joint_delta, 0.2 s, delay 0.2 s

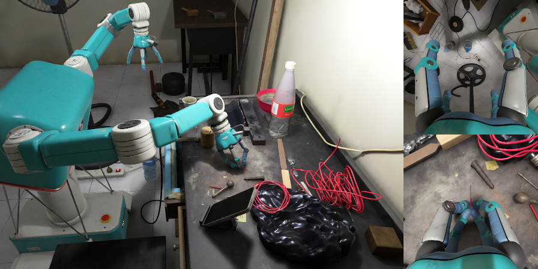R joints 118 44 -92 69 -107 84 49, 721 -230 13, 43 -38 -82, -90 -13 -41, 5, tips 0 -12 123, 12 0 123, 0 7 122, -7 0 122. L joints 112 97 -54 119 -57 110 -33, 392 341 146, 0 0 -100, 0 -100 0, 126, tips 0 73 123, 73 0 123, 0 -73 123, -73 0 123. Torso joints 86. Camera 528 -922 647, 8 81 -59, 100 -10 0

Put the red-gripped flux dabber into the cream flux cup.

R521501508489510522479495t500500500i500500500m500491495r509500495
